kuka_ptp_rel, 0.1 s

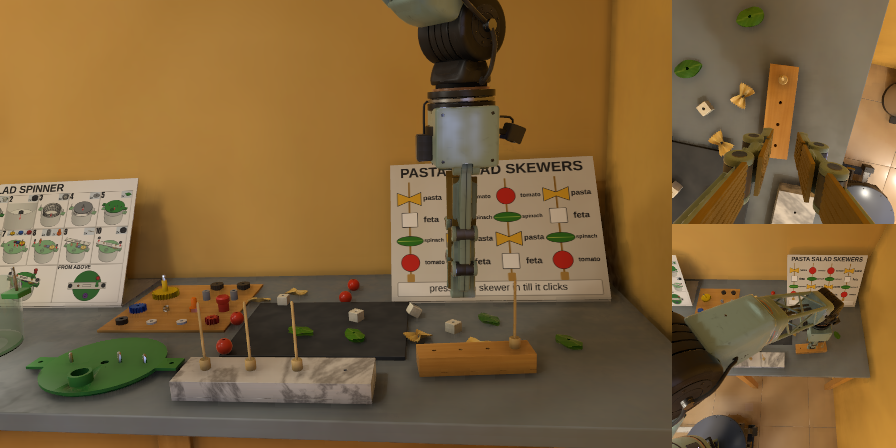R joints -9 43 87 1 52 38, 880 135 151, -2 1 -100, -49 -87 0, 30. Torso joints 155. Base. Camera 405 -496 404, 40 89 -21, 90 -42 -6

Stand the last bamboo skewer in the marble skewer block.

PTP_REL {A1 0.58, A2 0.93, A3 -2.85, A4 0.14, A5 1.88, A6 -0.84}
